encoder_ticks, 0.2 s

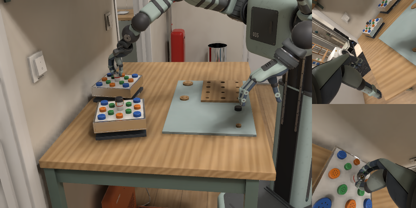R joints 115 12 28 65 66 -12 25, 615 -327 105, -1 0 -100, 38 -92 0, 21, tips 10 22 104, 20 56 105, 5 55 105, -8 34 48. L joints 143 0 -59 124 -68 -7 -49, 415 339 182, 1 0 -100, -90 44 -1, 81, tips 13 10 103, 18 -89 104, 3 -89 105, -11 -90 102. Torso joints 735. Base. Camera 1006 1014 563, -35 -84 -40, -91 41 -5
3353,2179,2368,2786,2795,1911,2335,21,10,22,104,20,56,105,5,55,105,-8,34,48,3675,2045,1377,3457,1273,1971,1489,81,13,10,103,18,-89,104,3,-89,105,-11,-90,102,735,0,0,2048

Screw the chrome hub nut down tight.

3314,2129,2359,2685,2855,1847,2372,6,15,35,100,19,50,103,4,49,103,-8,35,48,3675,2047,1377,3457,1272,1970,1488,81,13,10,103,18,-89,104,3,-89,105,-11,-90,102,735,0,0,2048
